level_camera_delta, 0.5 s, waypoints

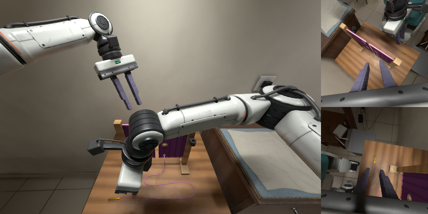R -118 398 142, -35 94 -1, -3 0 100, 32. L -102 230 342, 32 91 -25, -72 7 -69, 32. Base. Head 0 35. Camera 1375, 0 58 82, 100 0 0

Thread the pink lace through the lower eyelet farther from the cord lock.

R452574499500495500500 L545590500509568493500 B500500500
